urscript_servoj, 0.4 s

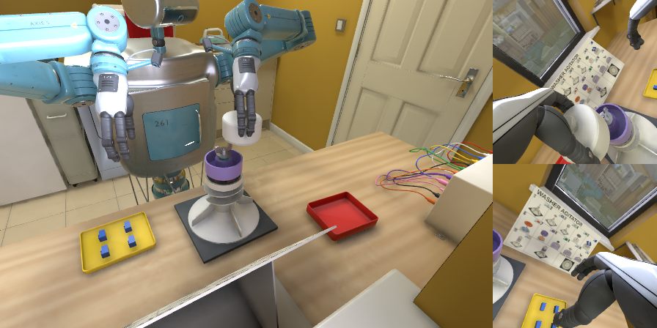R joints 136 47 -89 132 89 -107 106, 429 -202 1067, 0 0 -100, 89 -45 0, 73, tips 15 3 124, 24 88 126, 6 92 125. L joints 135 29 -93 106 91 -72 55, 505 36 1093, 0 0 -100, -89 45 0, 85, tips 15 8 124, 22 -92 125, 4 -92 126. Torso joints 206. Base. Camera 932 -271 1328, -66 51 -56, 58 81 4
servoj([2.3754, 0.8250, -1.5479, 2.3032, 1.5527, -1.8611, 1.8580]) # right
rq_move(62) # right
set_thumb([0.015, 0.003, 0.124]) # right
set_index([0.024, 0.088, 0.126]) # right
set_middle([0.006, 0.092, 0.125]) # right
servoj([2.3569, 0.5043, -1.6212, 1.8481, 1.5928, -1.2483, 0.9545]) # left
rq_move(29) # left
set_thumb([0.015, 0.008, 0.124]) # left
set_index([0.022, -0.092, 0.125]) # left
set_middle([0.004, -0.092, 0.126]) # left
set_torso([0.206])
set_base([0.000, 0.000, 0.0000])

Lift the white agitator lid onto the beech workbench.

servoj([2.3769, 0.8243, -1.5470, 2.3020, 1.5541, -1.8625, 1.8572]) # right
rq_move(155) # right
set_thumb([0.015, 0.020, 0.124]) # right
set_index([0.024, 0.069, 0.126]) # right
set_middle([0.006, 0.072, 0.125]) # right
servoj([2.3047, 0.7951, -1.6397, 1.9827, 1.5747, -1.2262, 0.7917]) # left
rq_move(68) # left
set_thumb([0.016, -0.037, 0.125]) # left
set_index([0.020, -0.059, 0.122]) # left
set_middle([0.005, -0.073, 0.123]) # left
